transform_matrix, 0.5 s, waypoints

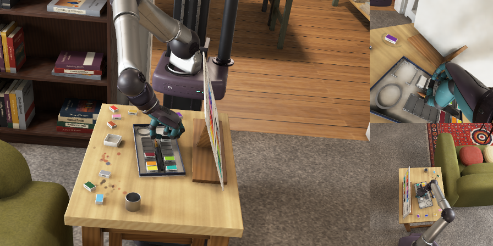R 526 16 22, 0 0 -100, -30 96 0, 14, tips 17 26 106, 17 67 108, 6 45 63, -10 42 56, -22 42 51. Base. Camera 1713 166 818, -85 -7 -52, -13 99 9
matrix: -0.955 -0.296 0.002 0.526 -0.296 0.955 0.001 0.016 -0.002 0.001 -1.000 0.022; gripper: 0.014; thumb: 0.017 0.026 0.106; index: 0.017 0.067 0.108; middle: 0.006 0.045 0.063; ring: -0.010 0.042 0.056; little: -0.022 0.042 0.051
base: 0.000 0.000 0.000

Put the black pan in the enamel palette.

matrix: -0.953 -0.303 0.001 0.526 -0.303 0.953 0.001 0.017 -0.001 0.001 -1.000 0.011; gripper: 0.018; thumb: 0.017 0.022 0.106; index: 0.017 0.070 0.109; little: -0.021 0.041 0.052
